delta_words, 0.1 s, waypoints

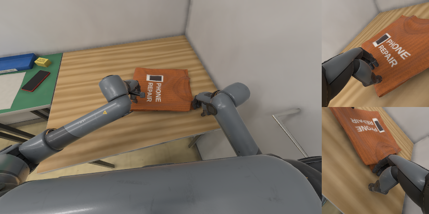R 193 543 299, 6 99 -14, -42 15 89, 35, tips 17 21 123, 26 72 125, 6 72 124, -15 72 121. L -122 512 358, 5 100 -2, -5 -1 -100, 30, tips 17 -24 124, 26 -69 125, 6 -71 125, -15 -71 121. Base. Camera 564, 0 86 50, 100 0 0

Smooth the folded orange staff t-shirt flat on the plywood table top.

R down 2 tipnear 1 tipright 1 open 1t500499500i500503500m500500500r500500500 L right 1 down 10 near 4 tipaway 0 open 1t500501500i500500500m500501499r500500500 B500500500
